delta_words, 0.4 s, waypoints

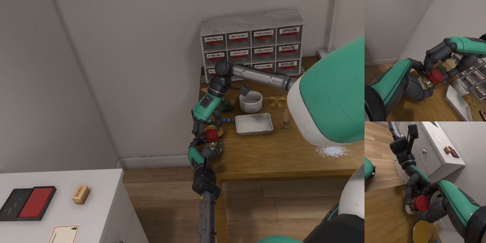R -19 683 776, 0 100 0, -82 0 -57, 44, tips 15 14 124, 24 74 126, 6 71 125, -10 41 66, -21 39 60. L -20 723 767, 55 26 79, 82 1 -57, 46, tips 15 -17 124, 24 -78 126, 6 -78 125, -10 -43 56, -22 -42 51. Camera 771, -10 62 78, 99 16 0

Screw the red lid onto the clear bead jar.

R down 3 cw 39 close 20t505546484i498477493m499480492r500500497l500500497 L down 1 tipaway 0 close 15t506451480i497527493m499526491r500500500l500500500
